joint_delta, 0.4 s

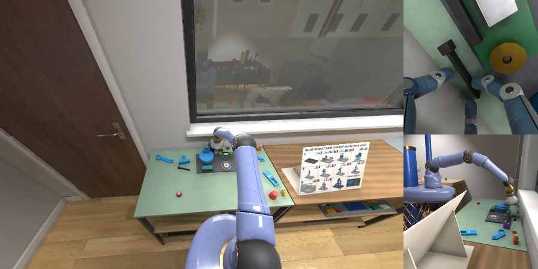R joints 12 71 21 59 -30 37 -103, 735 -17 820, 29 0 -96, -44 89 -13, 38, tips 0 -36 147, 9 5 147, -31 18 147. Torso joints 591. Base. Camera 24 144 1622, 74 -6 -66, -8 -100 0

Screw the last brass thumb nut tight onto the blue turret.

R500498498507499495503489t500508503i497499500m505497502 B500500500
